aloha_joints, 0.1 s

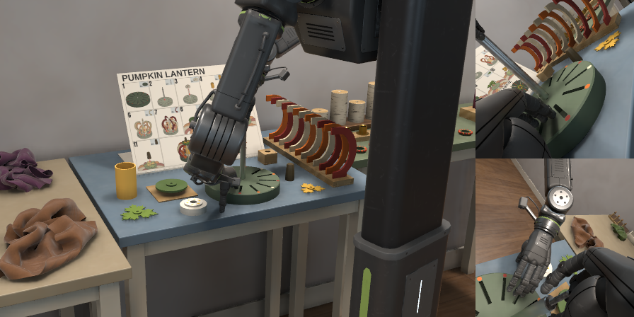R joints 75 28 -114 94 104 -31 -49, 406 -4 981, -2 0 -100, -17 99 0, 7, tips 2 25 105, 23 53 106, 5 37 61, -8 35 53, -19 34 47. L joints -4 31 -38 86 83 -25 -74, 349 92 826, 15 -26 -96, -48 83 -30, 81, tips 13 11 103, 18 -84 106, 3 -89 105, -11 -90 102, -24 -88 86. Torso joints 931. Base. Camera -771 1034 1472, 71 -61 -35, -65 -76 1
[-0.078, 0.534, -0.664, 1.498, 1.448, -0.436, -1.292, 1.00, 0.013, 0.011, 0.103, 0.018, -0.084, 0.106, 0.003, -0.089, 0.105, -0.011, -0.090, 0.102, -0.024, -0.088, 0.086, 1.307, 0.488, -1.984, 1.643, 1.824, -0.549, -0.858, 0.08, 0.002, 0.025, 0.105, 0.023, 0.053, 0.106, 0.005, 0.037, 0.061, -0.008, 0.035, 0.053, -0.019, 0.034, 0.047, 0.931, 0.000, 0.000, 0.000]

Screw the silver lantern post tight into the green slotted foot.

[-0.061, 0.525, -0.682, 1.474, 1.394, -0.441, -1.241, 0.87, 0.013, 0.010, 0.104, 0.018, -0.075, 0.107, 0.003, -0.083, 0.107, -0.011, -0.090, 0.102, -0.024, -0.088, 0.086, 1.306, 0.488, -1.982, 1.640, 1.828, -0.552, -0.862, 0.00, 0.004, 0.033, 0.104, 0.022, 0.045, 0.104, 0.005, 0.037, 0.061, -0.008, 0.035, 0.053, -0.018, 0.034, 0.047, 0.930, 0.000, 0.000, 0.000]
